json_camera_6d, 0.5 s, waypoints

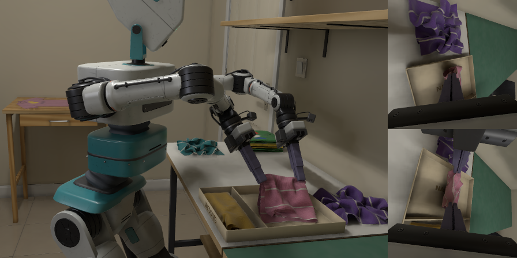R 204 151 1191, 44 87 -24, 22 -36 -90, 3. L 330 151 1222, 12 93 -35, 22 -37 -90, 2. Base. Camera 513, 5 -97 -23
{"right": {"position": [0.204, 0.151, 1.191], "rotation": [0.872, -0.341, 0.351, 0.222, -0.364, -0.905], "gripper": 0.003}, "left": {"position": [0.330, 0.151, 1.222], "rotation": [0.968, -0.036, 0.247, 0.217, -0.370, -0.903], "gripper": 0.002}, "base": [0.000, 0.000, 0.000]}

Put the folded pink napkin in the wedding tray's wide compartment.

{"right": {"position": [0.197, 0.176, 1.221], "rotation": [0.875, -0.332, 0.352, 0.216, -0.384, -0.898], "gripper": 0.000}, "left": {"position": [0.323, 0.176, 1.253], "rotation": [0.970, -0.011, 0.243, 0.220, -0.394, -0.892], "gripper": 0.000}, "base": [0.000, 0.000, 0.000]}
